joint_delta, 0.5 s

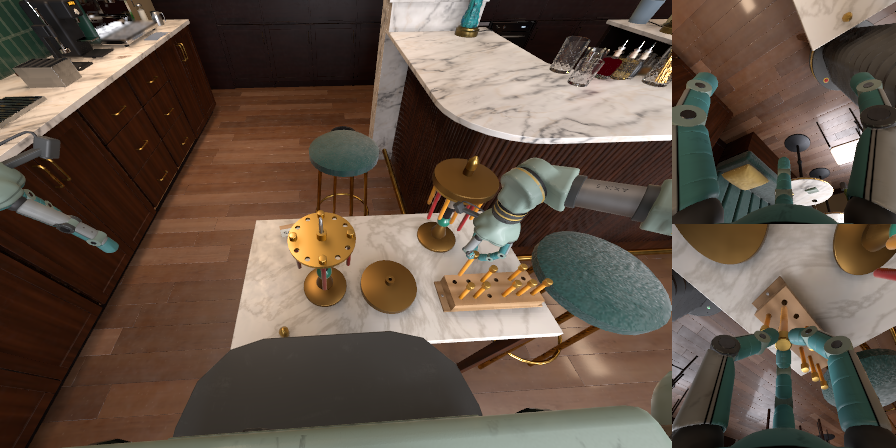R joints 90 65 -110 104 -119 84 -93, 445 -392 211, 0 0 -100, 32 -95 0, 13, tips 0 -15 146, 12 7 146, -13 7 146. L joints 137 78 -113 122 -118 131 -93, 334 399 461, 0 0 -100, 0 -100 0, 142, tips 0 82 147, 71 -41 147, -71 -41 147. Torso joints 468. Base. Camera 102 -5 759, 64 -4 -76, -6 -100 0

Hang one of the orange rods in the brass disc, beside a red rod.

R656451542556535697501487t500511494i485492491m515492491 L499500500499500499500500 B500500500
